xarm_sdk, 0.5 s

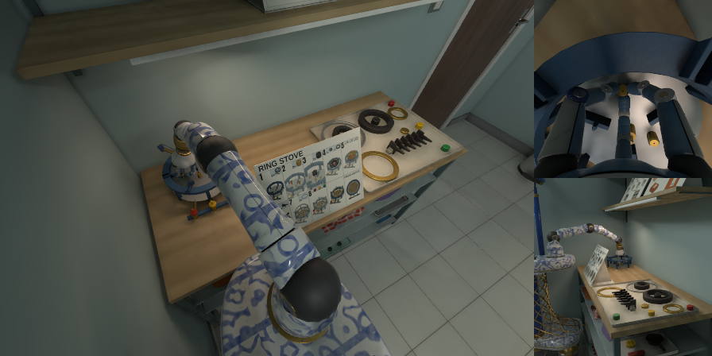R 720 160 838, 15 28 -95, 37 -91 -20, 12, tips 0 -15 145, 13 8 146, -8 7 144. Base. Camera 7 117 1599, 55 -28 -79, -46 -89 0
arm.set_servo_cartesian([720.5, 159.6, 837.9, -167.8, -13.8, 19.2])
arm.set_gripper_position(70)
arm.move_thumb(0.0, -15.2, 145.5)
arm.move_index(12.5, 8.4, 145.9)
arm.move_middle(-8.5, 7.4, 143.9)
base.move(0.0, 0.0, 0.0)

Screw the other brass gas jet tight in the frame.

arm.set_servo_cartesian([721.6, 159.2, 839.8, -168.0, -14.5, 21.3])
arm.set_gripper_position(71)
arm.move_thumb(0.0, -16.3, 145.5)
arm.move_index(12.7, 9.3, 145.9)
arm.move_middle(-9.7, 7.3, 144.0)
